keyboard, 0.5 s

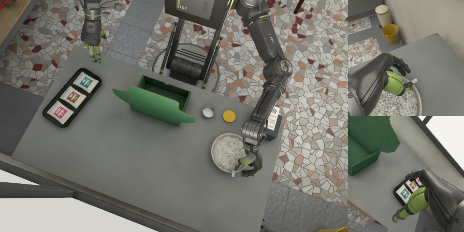R -274 940 601, 0 100 -1, -17 -1 -98, 96, tips 15 -12 123, 24 105 124, 6 106 125, -10 40 66, -21 39 60. L 311 1027 103, -44 84 -33, -86 -28 44, 22, tips 15 -28 124, 23 -65 125, 6 -65 125, -10 -40 66, -21 -39 60. Base. Camera 1134, 4 95 31, 100 -4 0

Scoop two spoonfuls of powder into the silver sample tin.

L> a14 f31 s8 q1 x4 index 1 1 0 middle 1 1 0 ring 0 0 -1
